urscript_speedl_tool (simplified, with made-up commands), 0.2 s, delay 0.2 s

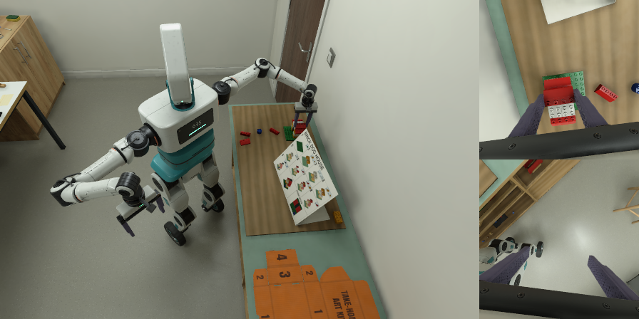R -328 1004 484, 0 100 0, -69 0 -72, 128. L 420 1215 1253, -1 100 0, -100 -1 -5, 62. Base. Camera 1336, 2 78 62, 100 -3 0

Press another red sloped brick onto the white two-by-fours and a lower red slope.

right: speedl(in_tool([0.000, 0.000, 0.000, 0.00, 0.00, 0.00]), a=5)
right: rq_move(0)
left: speedl(in_tool([0.001, -0.001, 0.001, 0.00, 0.00, 0.00]), a=5)
left: rq_move(151)
set_base([0.000, 0.000, 0.00])
